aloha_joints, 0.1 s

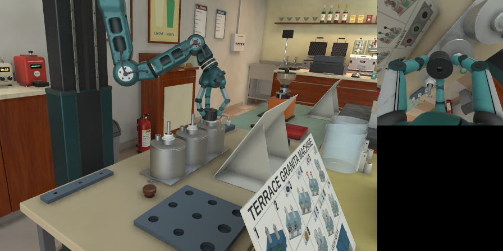R joints -41 3 118 -18 -85 -157, 372 207 1009, 0 -1 -100, -97 -23 0, 50, tips 0 -35 152, 28 16 152, -28 16 152. Torso joints 839. Base. Camera 859 -640 1246, -54 79 -29, 82 58 5
[-0.714, 0.050, 2.063, -0.314, -1.480, -2.735, 0.34, 0.000, -0.035, 0.152, 0.028, 0.016, 0.152, -0.028, 0.016, 0.152, 0.839, 0.000, 0.000, 0.000]

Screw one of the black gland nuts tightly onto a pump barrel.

[-0.840, 0.105, 2.056, -0.303, -1.523, -2.746, 0.24, 0.000, -0.022, 0.148, 0.011, 0.006, 0.146, -0.012, 0.007, 0.146, 0.839, 0.000, 0.000, 0.000]
